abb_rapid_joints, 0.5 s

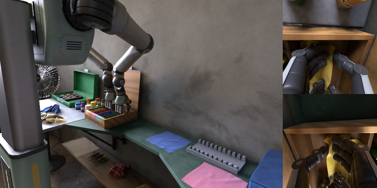R joints 77 -8 -121 71 -58 -15 -3, 503 75 31, 21 -1 -98, -97 8 -21, 10, tips 0 -15 145, 23 13 146, 0 13 146, -23 13 146. L joints 80 34 -122 96 -45 -22 -37, 515 190 31, 21 -2 -98, 97 -9 21, 10, tips 0 15 145, 23 -13 147, 0 -13 147, -23 -13 146. Torso joints 883. Base. Camera -295 -742 454, 74 63 -24, 65 -76 2
T_ROB_R: MoveAbsJ [77.1,-8.2,-120.9,71.2,-57.5,-15.5,-3.5], vmax, fine, tool0;
T_ROB_R: g_MoveTo 10.3;
T_ROB_R: Set_thumb [0.0,-14.8,145.0];
T_ROB_R: Set_index [23.0,13.2,146.2];
T_ROB_R: Set_middle [0.0,13.2,146.4];
T_ROB_R: Set_ring [-23.0,13.1,146.5];
T_ROB_L: MoveAbsJ [79.8,34.1,-122.0,96.0,-45.4,-22.0,-37.3], vmax, fine, tool0;
T_ROB_L: g_MoveTo 10.1;
T_ROB_L: Set_thumb [0.0,14.7,144.9];
T_ROB_L: Set_index [23.0,-13.1,146.6];
T_ROB_L: Set_middle [0.0,-13.2,146.6];
T_ROB_L: Set_ring [-23.0,-12.8,146.4];
Set_torso [883.0];
Set_base [0.0,0.0,0.0];

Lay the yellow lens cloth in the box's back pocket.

T_ROB_R: MoveAbsJ [77.8,-8.6,-121.6,75.8,-58.6,-22.9,1.7], vmax, fine, tool0;
T_ROB_R: g_MoveTo 10.9;
T_ROB_R: Set_thumb [0.0,-15.0,144.9];
T_ROB_R: Set_index [23.0,13.5,146.2];
T_ROB_R: Set_middle [0.0,13.0,146.5];
T_ROB_R: Set_ring [-23.0,13.6,146.2];
T_ROB_L: MoveAbsJ [79.7,36.8,-123.0,101.5,-41.6,-29.9,-37.8], vmax, fine, tool0;
T_ROB_L: g_MoveTo 11.1;
T_ROB_L: Set_thumb [0.0,15.0,145.0];
T_ROB_L: Set_index [23.0,-13.2,146.1];
T_ROB_L: Set_middle [0.0,-13.2,146.7];
T_ROB_L: Set_ring [-23.0,-12.9,146.4];
